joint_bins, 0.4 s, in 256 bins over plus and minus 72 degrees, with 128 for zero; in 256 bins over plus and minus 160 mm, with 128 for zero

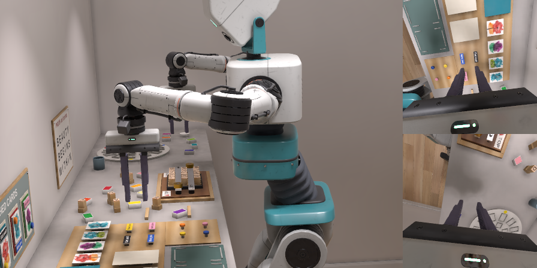R joints 87 82 -76 119 94 -99 112, 360 -380 942, 0 0 -100, 96 27 0, 42. L joints 127 81 -120 119 -82 93 -44, 359 380 942, 0 0 -100, 99 15 0, 31. Torso joints 327. Base. Camera 24 1797 1422, 11 -97 -22, -99 -11 -4

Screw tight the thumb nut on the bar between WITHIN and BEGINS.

done
